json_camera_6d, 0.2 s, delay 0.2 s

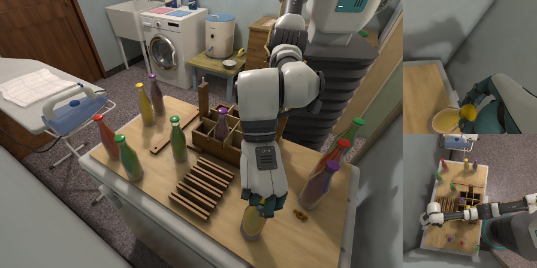R 126 135 407, 2 71 70, 9 70 -71, 19, tips 15 28 124, 24 61 125, 6 62 126, -10 40 61, -21 39 55. Base. Camera 1425, -3 -71 -70
{"arm": {"position": [0.126, 0.135, 0.407], "rotation": [0.996, -0.076, 0.047, 0.087, 0.695, -0.713], "gripper": 0.019, "thumb": [0.015, 0.028, 0.124], "index": [0.024, 0.061, 0.125], "middle": [0.006, 0.062, 0.126], "ring": [-0.010, 0.040, 0.061], "little": [-0.021, 0.039, 0.055]}, "base": [0.000, 0.000, 0.000]}

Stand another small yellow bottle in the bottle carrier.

{"arm": {"position": [0.127, 0.133, 0.406], "rotation": [0.996, -0.076, 0.047, 0.086, 0.696, -0.713], "gripper": 0.004, "thumb": [0.016, 0.042, 0.120], "index": [0.023, 0.055, 0.124], "middle": [0.006, 0.055, 0.123], "ring": [-0.009, 0.041, 0.057], "little": [-0.021, 0.040, 0.052]}, "base": [0.000, 0.000, 0.000]}
